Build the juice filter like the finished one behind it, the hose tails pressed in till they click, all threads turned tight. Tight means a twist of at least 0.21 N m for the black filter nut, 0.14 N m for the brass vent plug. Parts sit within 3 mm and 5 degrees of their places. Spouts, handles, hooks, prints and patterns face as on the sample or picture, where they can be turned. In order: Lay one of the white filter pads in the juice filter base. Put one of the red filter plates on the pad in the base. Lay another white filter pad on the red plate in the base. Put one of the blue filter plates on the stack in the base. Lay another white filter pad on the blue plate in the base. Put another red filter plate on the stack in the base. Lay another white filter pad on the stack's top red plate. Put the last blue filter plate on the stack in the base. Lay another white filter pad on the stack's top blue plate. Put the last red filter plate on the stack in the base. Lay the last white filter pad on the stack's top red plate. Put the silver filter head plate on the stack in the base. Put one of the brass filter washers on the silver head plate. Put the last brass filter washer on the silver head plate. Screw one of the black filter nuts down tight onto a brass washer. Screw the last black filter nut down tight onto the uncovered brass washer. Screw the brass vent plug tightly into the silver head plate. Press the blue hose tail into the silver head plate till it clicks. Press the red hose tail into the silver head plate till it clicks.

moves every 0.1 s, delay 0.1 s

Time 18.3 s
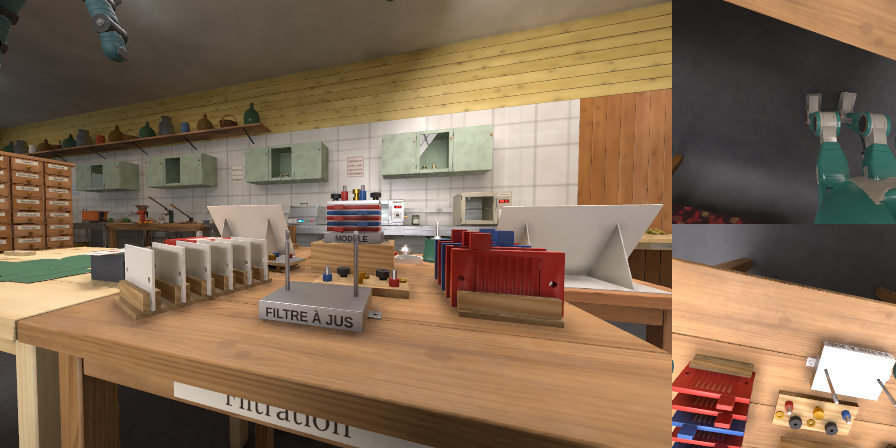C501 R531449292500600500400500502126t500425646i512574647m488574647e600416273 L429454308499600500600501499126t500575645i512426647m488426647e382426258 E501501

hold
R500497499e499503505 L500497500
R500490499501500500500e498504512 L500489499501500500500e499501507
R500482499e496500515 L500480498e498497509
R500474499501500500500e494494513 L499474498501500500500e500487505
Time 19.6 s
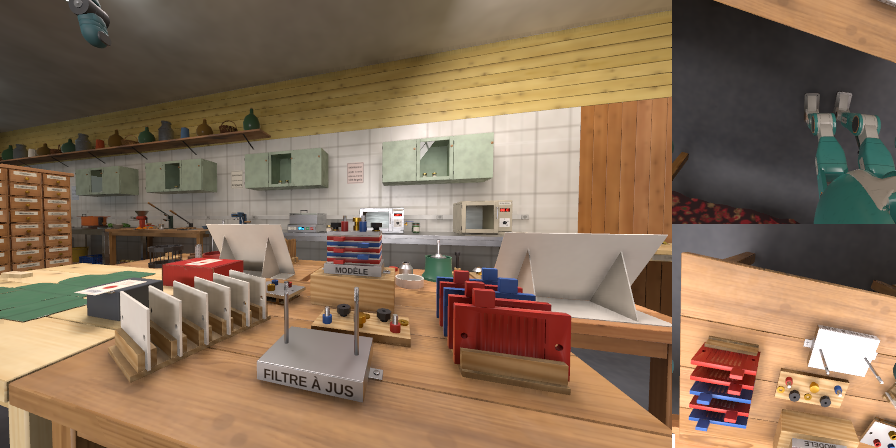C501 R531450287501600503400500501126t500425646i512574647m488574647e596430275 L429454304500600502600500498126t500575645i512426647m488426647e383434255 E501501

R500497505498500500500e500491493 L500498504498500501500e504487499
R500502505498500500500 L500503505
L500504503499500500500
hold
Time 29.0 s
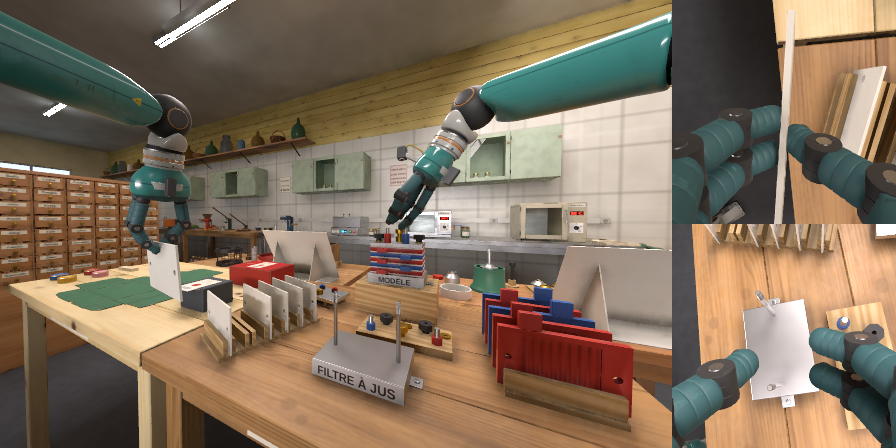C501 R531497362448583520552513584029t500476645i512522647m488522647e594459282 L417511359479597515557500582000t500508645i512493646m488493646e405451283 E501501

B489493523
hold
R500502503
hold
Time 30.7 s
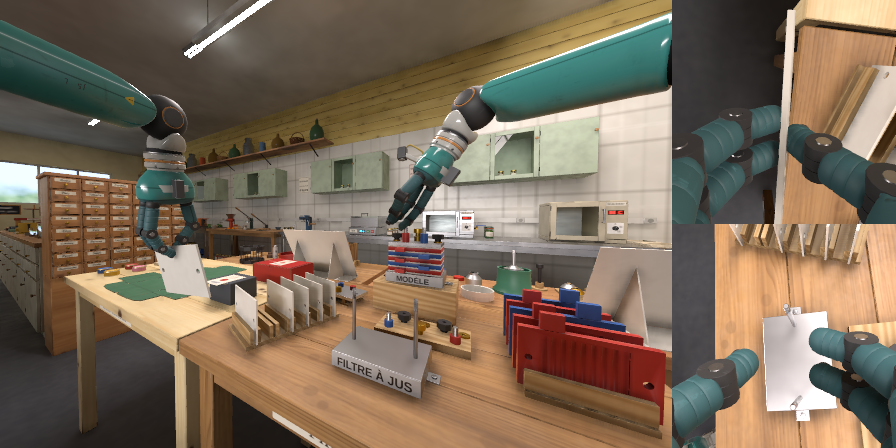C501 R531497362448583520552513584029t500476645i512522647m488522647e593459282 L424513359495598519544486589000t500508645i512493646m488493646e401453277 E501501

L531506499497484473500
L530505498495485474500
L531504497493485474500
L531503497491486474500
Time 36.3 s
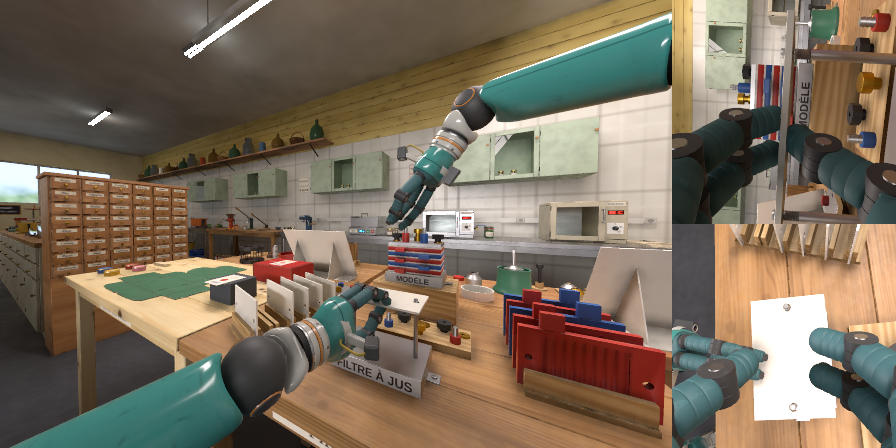C501 R531497362448583520552513584029t500476645i512522647m488522647e593459282 L522538350571496570503600502000t500508645i512493646m488493646e427541257 E501501

R516504496510483494500t500503500i500497500m500497500 L500524500494500503500
R521506494513476492500t500505499i500496499m500496499 L499529500493500503500t500481490
R524507492516471491500t500513496i500489497m500489497 L499528500493499503500
R524509491517469490500t500503500i500498500m500498500 L500524500494499503500
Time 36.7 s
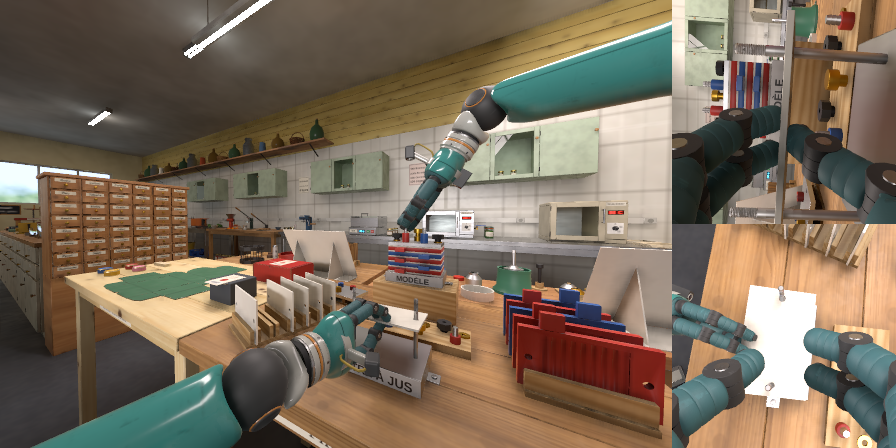C501 R537499360449584519531497595022t500480645i512519646m488519646e597460280 L522547350571505570499600494000t500508645i512493646m488493646e427541257 E501501

R525509490517468489500t500508497i500494498m500494498 L500517500496500502500
R525510490517467489500t500493503i500505502m500505502e516502491 L500512500497500502500t500485493i500514494m500514494
R524511490517466489500e516502490 Lt500495498i500505498m500505498
R523512490516466489500e515504490 L500500500t500501500i500499500m500499500
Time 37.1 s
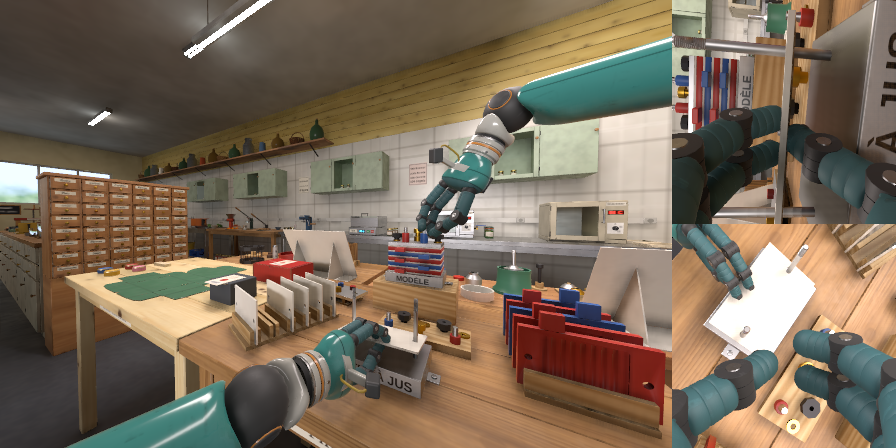C501 R548503356454587518483471594009t500487643i512514645m488514645e605462277 L522556350570512570496599487000t500508645i512493646m488493646e427541257 E501501

R523512489515466489500e514505491 L500497500t500502500i500498500m500498500
R523512489515467489500t500499500e514505490 L499497500t500503500i500497500m500497500
R523512489515466489500e514505489 L497498498t500504499i500496499m500496499
R523512489514466490500e514505489 L495501495t500505500i500495500m500495500
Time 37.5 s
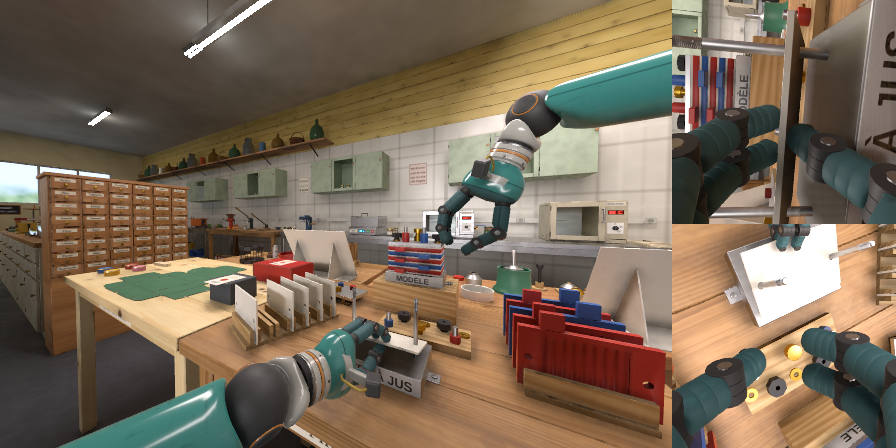C501 R558508351459590517437458565020t500481646i512518647m488518647e611464272 L522555350570512570495599487003t500511645i512490647m488490647e427540258 E501501

R523514489513466490500e513505490 L493505492
R523513489513465490500 L492504492
R523511489512464489500 L491502491
R523513489511465489500 L491502489
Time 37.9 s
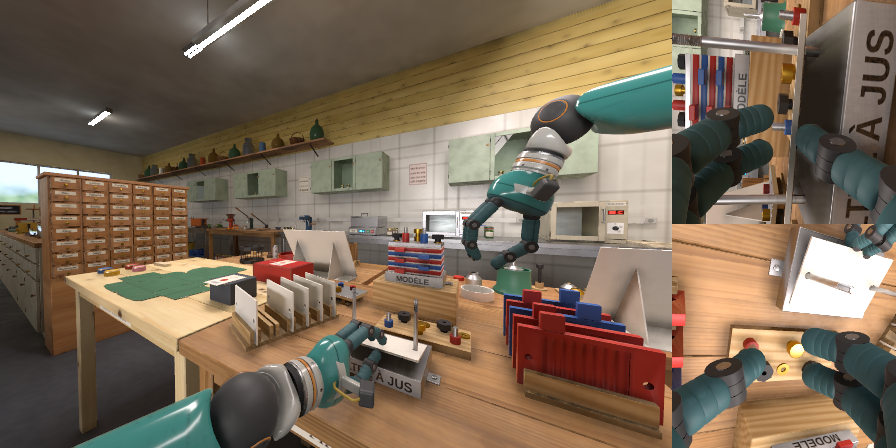C501 R568514347464592516409461516020t500480646i512518647m488518647e617466267 L519556347570512570495599487012t500516645i512486646m488486646e424541255 E501501

R523513490511464490500 L489500488m500499500
R525513490511464490500 L489499487
R524513490510464490500e510501489 L490498487
R525512490509465490500 L492498489
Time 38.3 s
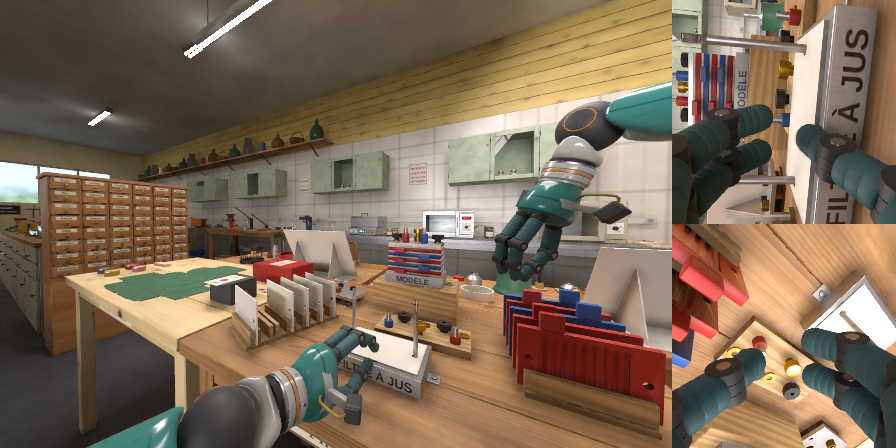C501 R578519342470594515410477462020t500480646i512518647m488518647e622469263 L515557342570512570495599487013t500516645i512485647m488485646e419543250 E501501

R523511491508467491500 L496499494
R522510492507470491500
R517508494505477493500 L500500500
R511504496503484496500
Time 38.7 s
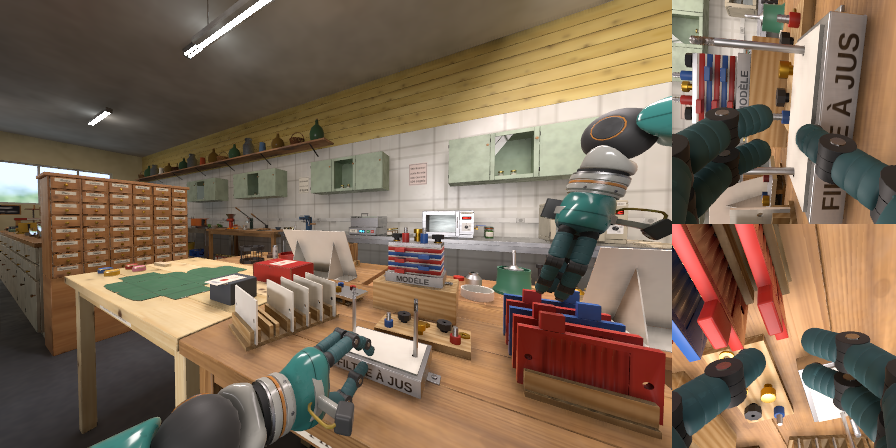C501 R588524338476596514437495423020t500480646i512518647m488518647e625469258 L512556339570512570495599487013t500516645i512485647m488485646e416544248 E501501

R505502498502492498500
hold
R500500500500500500500
hold
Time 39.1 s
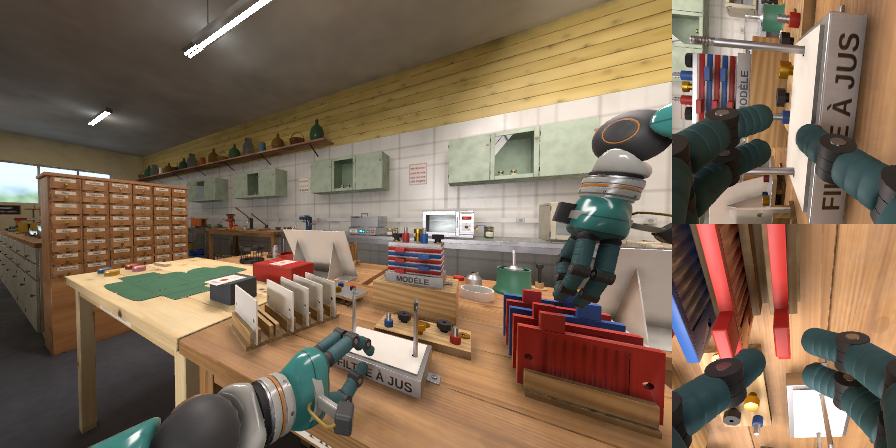C501 R592525337478597513449500414020t500480646i512518647m488518647e626470257 L512556339570512570495599487013t500516645i512485647m488485646e416544248 E501501

hold
R497506502 L497492503495499499500t500505500i500495500m500496500
R495512504 L495482506490497497500t500508500i500492500m500492500
R494518505 L492470510483493495500
R494521505 L489460513476490493500
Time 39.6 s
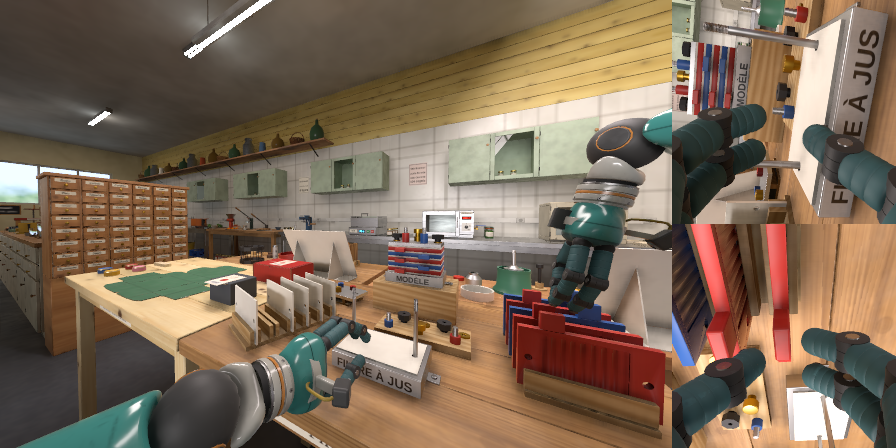C501 R590529338477597513449500414020t500480646i512518647m488518647e626471258 L511551341568518571499597477024t500521645i512480647m488480646e415541251 E501501

R496519503 L488452515472488492500t500502500
R497515502t500505500i500496500m500496500 L487450517469487491500i500499500
R498509501i500495500m500495500 L488452517469486490500
Rt500505500i500495500m500495500 L489454517469485491500
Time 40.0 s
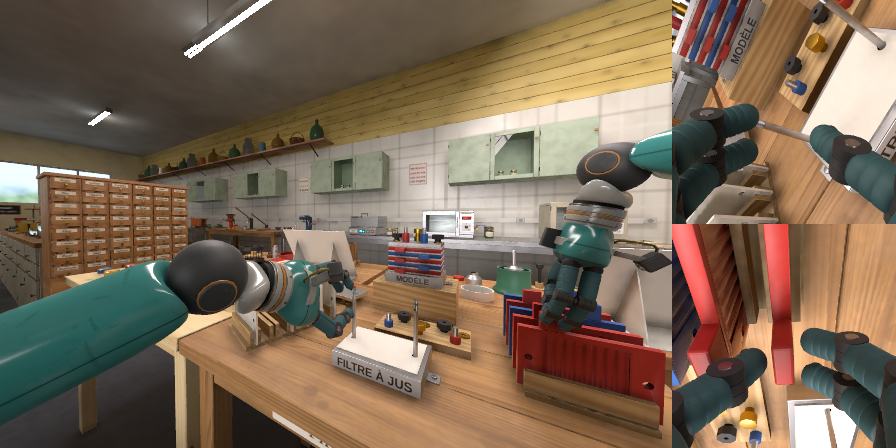C501 R588536340477597513449500414017t500483646i512517647m488517647e624475260 L505531348559539571518579441029t500524645i512477647m488477647e414532262 E501501

R500500500t500505500i500495500m500495500 L491457517469484491500
Rt500505500i500495500m500495500 L491459517470484491500
Rt500501500i500497500m500497500 L492463517470483492500
R500499500t500514493i500489495m500489495 L492464517470483493500
